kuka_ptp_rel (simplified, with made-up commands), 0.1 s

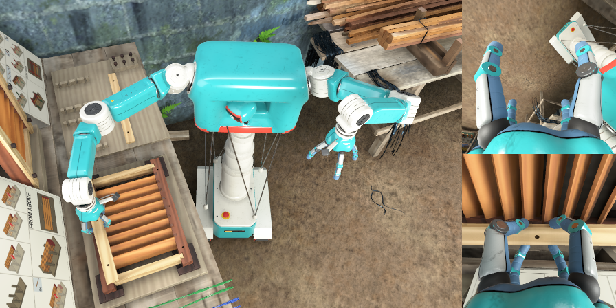R joints 62 70 -49 65 85 -95 29, 527 -521 105, -1 2 -100, 93 -37 -2, 49, tips 0 -30 123, 30 0 123, 0 32 122, -32 0 123. L joints 101 65 -56 100 -66 113 -25, 415 237 343, 0 0 -100, 0 -100 0, 126, tips 0 73 123, 73 0 123, 0 -73 123, -73 0 123. Torso joints 385. Base. Camera 1067 -149 1253, -58 6 -81, 2 100 6

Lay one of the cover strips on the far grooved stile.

R: PTP_REL {A1 -0.18, A2 -0.74, A3 -0.21, A4 -1.03, A5 -0.40, A6 0.42, A7 -0.29}
R: GRIP(33.9)
L: PTP_REL {A1 -0.03, A2 -0.10, A3 -0.06, A4 -0.19, A5 -0.10, A6 0.01, A7 -0.13}
